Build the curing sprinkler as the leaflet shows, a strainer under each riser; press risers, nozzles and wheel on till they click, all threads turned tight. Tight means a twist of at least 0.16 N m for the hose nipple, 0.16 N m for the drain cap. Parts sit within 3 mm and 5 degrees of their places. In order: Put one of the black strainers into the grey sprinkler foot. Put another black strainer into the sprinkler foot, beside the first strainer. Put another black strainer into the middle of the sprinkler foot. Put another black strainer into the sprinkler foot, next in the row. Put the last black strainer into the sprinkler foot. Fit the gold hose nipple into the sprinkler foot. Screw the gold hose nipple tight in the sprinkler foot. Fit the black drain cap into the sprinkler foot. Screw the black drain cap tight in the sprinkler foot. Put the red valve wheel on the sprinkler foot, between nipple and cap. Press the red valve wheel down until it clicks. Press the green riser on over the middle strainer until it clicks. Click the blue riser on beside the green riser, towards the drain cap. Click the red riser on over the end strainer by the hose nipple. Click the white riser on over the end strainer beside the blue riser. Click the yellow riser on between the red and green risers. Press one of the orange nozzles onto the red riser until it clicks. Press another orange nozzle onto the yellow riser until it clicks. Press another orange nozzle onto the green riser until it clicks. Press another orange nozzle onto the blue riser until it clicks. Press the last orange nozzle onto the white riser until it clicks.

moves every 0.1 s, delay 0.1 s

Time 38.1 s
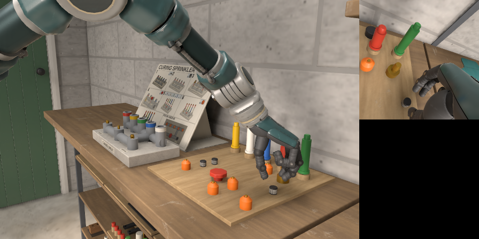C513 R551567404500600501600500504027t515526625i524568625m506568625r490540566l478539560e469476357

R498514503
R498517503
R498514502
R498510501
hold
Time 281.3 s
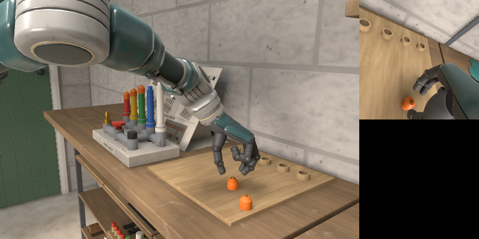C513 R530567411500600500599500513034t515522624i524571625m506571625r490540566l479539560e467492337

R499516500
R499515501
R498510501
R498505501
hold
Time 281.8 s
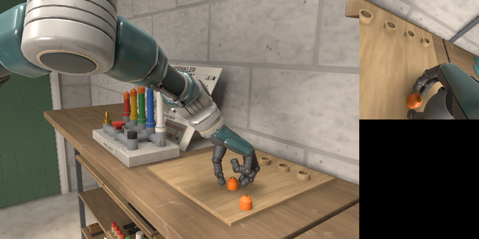C513 R530574411500600500599500513034t515522624i524571625m506571625r490540566l479539560e468494338

hold
R499499500
Re501504500
hold
hold
hold
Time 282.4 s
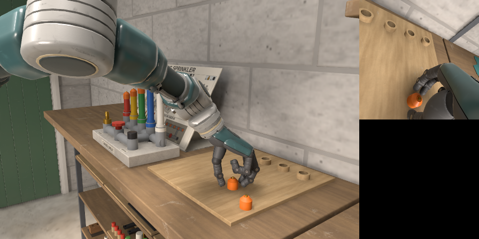C513 R530574411500600500599500513034t515522624i524571625m506571625r490540566l479539560e468495338

Rt500506500i500494500m500495500
Rt500510500i500490500m500490500
Rt501504499i500498499m500498499l500500499
Rt500501500i500498500m500499500l500501500
Rt500501500i500498500m500499500
Rt500506499i499494499m500495499r500500499l500500499
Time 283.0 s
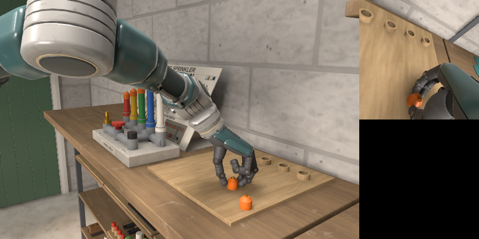C513 R530574411500600500599500513022t515528624i524565625m506566625r490540566l479539559e468495338

Rt501510497i499493498m500494498r500500497l500500497
Ri499495499m500496499l501500497
R499497501t501509498r500500497l501501497
R499491501i499495499m500496499r500500497
R498482504500499499500i499494498l500500498
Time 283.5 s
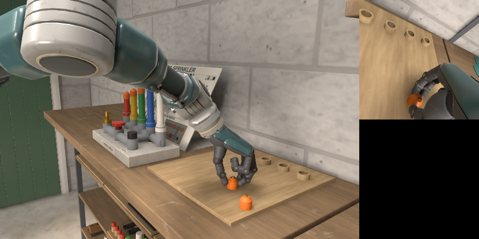C513 R530574411500600500599500513019t515530624i524564626m506564625r490540562l479540556e468495338

R497472508t501509498r500500497l500500498
R496464517500497500500l500500498e501489507
R495460527500496500500t501510497r500501497l500501498e504490512
R493460535500495500500l500501498e507491517
R490461539500495500500m500496498l500501498e508490520
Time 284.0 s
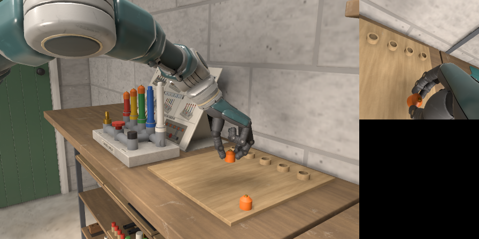C513 R528558419500600501598500518018t515530624i524563625m506563625r490540558l478541553e467490340

R487463541500494500500r500501499e509491523
R484465542500494500500e509492524
R482466542500493500500e509494525
R479467542500493500500r499501499e509495526
R476469541500493500500e509496527
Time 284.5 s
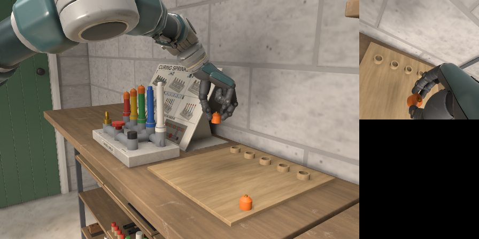C513 R521540439500600500596500528018t515530624i524563625m506563625r490541557l478541551e471485351

R474470541500493500500e508497527
R472471540500492500500e508498528
R470472539500492500500e507498529
R467474538500493500500e506498530
R465475537500493500500e506501531
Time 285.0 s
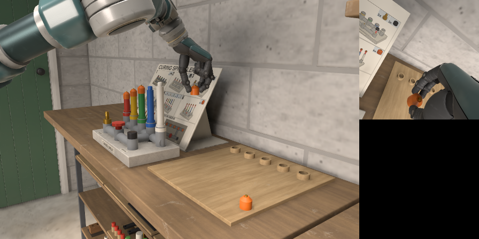C513 R507525459500600500592500540018t515530624i524563625m506563625r490542556l478542551e475482364

R462477535500493500500
R460479534500493500500
R457484532501494500500
R454489530501495500500
R456499524500496500500
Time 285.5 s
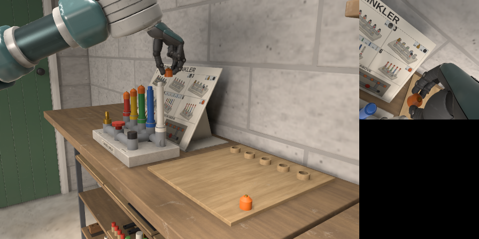C513 R488515477500600500586500550018t515530624i524563625m506563625r490542556l478542551e476482380

R464511518500497500500
R476517510
R488517504501499500500
R496511500500499500500
R499505499500499501500
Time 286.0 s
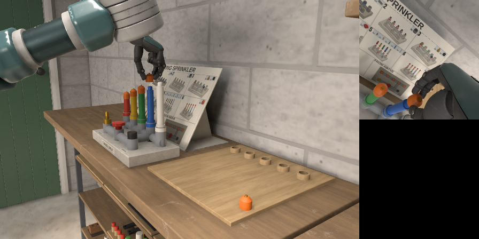C513 R475521483501600500584499554018t515530624i524563625m506563625r490542556l478542551e477483390

hold
hold
R499499498
hold
R499500498501500499500
R500501498502500498500
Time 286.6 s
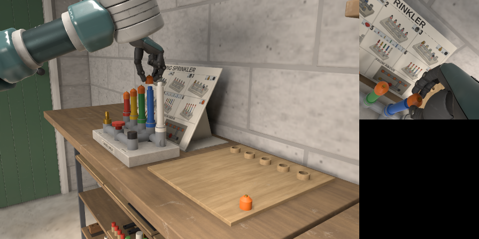C513 R475522483500600500584500554018t515530624i524563625m506563625r490542556l478542551e477484389

R500503498503500498500
R500503498
R499504499
R499503499
hold
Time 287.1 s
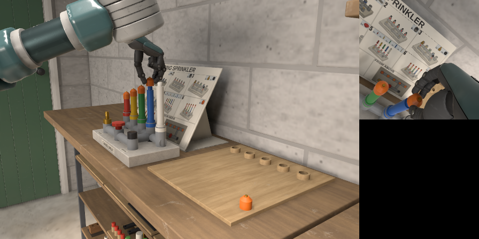C513 R475524483502600503584497554018t515530624i524563625m506563625r490542556l478542551e477484387

R499500499
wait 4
R499500498
hold
R499499498
hold
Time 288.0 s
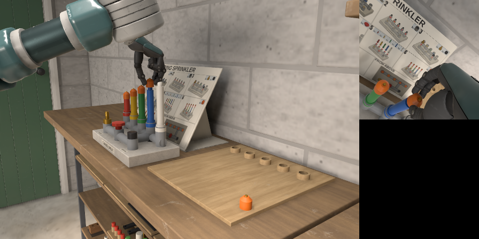C513 R475524483502600503584497554018t515530624i524563625m506563625r490542556l478542551e477483387

hold
Rt501517495i499491497m500492497r500501500
R499500500t502525490i498487495m500488495
R499501500t502526490i498487495
R499503500i498487496m499488495
R499506499i498486496m499487495
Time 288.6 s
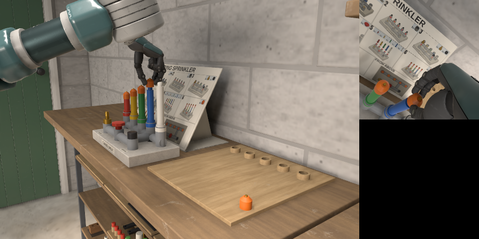C513 R475524483502600503584497554017t514531623i524563625m506563625r490543556l478542551e477484387

R499508499
R499510499
R499511499
R499513499
R499514500
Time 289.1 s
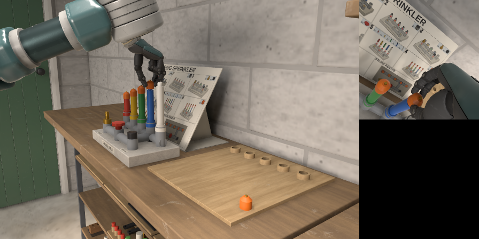C513 R475526483502600504584496554016t514532623i525562625m506563625r490543556l478542551e477484387

R499511500t504525491
hold
R499505500
R499501499
R499500499e501504502
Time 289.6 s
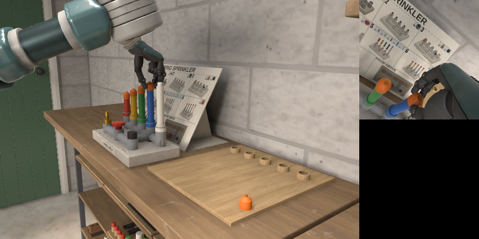C513 R475527483502600504584496554016t514532623i525562625m506563625r490543556l478542551e477484387

R499500499
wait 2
Rt502519494i498490497m500491497
Rt501506498i499497499m500497499
Rt500499500i500501500m500500499
Rt500499500i500501500m500501500
Rt500499500i500502500m500502500
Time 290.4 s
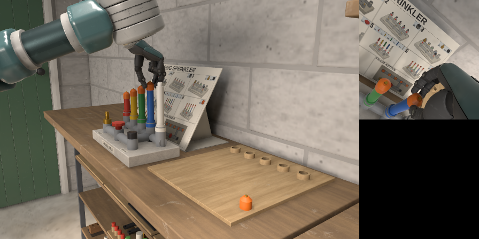C513 R475527483502600503584497554019t514530624i525563626m506564625r490543556l478542551e477485387

Rt500498500i500502500m500502500
Rt500495500i500506500m500506500r500499501l500499501
Rt500493500i499506500m500506500r500498504l501498503
Rt501495500r500499503l501498505
Rr500499507
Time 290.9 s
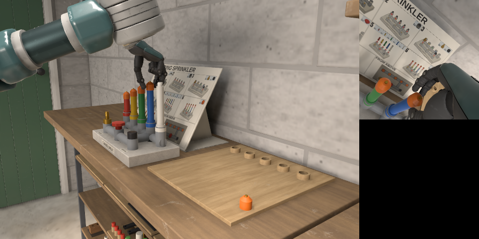C513 R475527483502600503584497554030t514524624i525570626m506570625r490541558l478540552e477485387

hold
Rr500499505l500500502
R499498499r500500502
R499494499l500500502
R499487499
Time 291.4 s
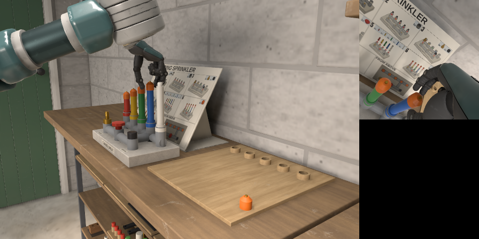C513 R475527483502600503584497554034t515522624i524571626m506571625r490540565l478539557e477485387

R501476498500501500500l501500502
R505469495500502500500
R518474486500504500500
R531485475500506500500
R539498466500508500500
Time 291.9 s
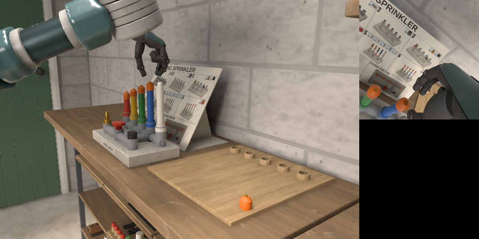C513 R478516481502600503586497552034t515522624i524571626m506571625r490540566l479539560e476482386

R541507462500510501500
R539514461500512501500
R536518460500513500500e497503469
R533520459499513500500
R532522459499514500500
